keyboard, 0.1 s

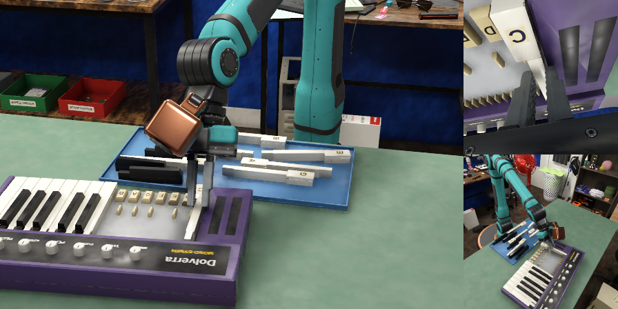R -59 600 938, -8 84 -54, 99 1 -13, 12. Camera 660, 0 48 88, 100 1 0

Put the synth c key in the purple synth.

> x12
